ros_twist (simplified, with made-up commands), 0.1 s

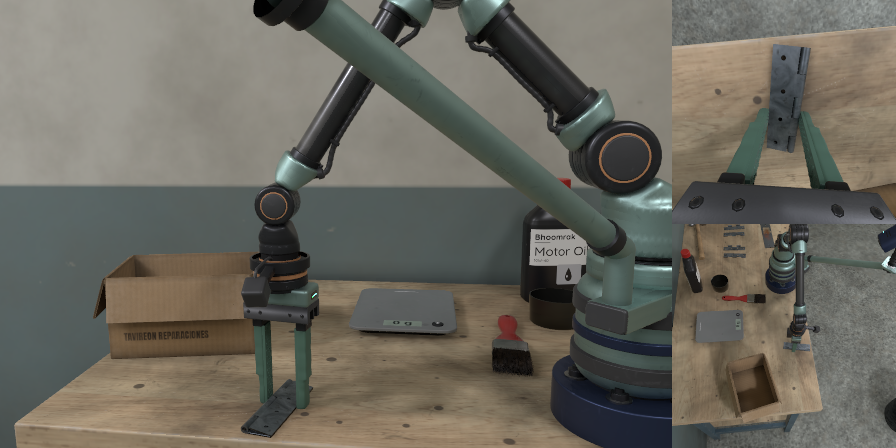R 272 295 12, 0 0 -100, 82 58 0, 36. Camera -316 644 340, 79 -58 -17, -59 -81 -1

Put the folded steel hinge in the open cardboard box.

twist: {linear: {x: 0.002, y: -0.003, z: 0.044}, angular: {x: 0.00, y: 0.00, z: 0.00}}
gripper: {position: 0.026}
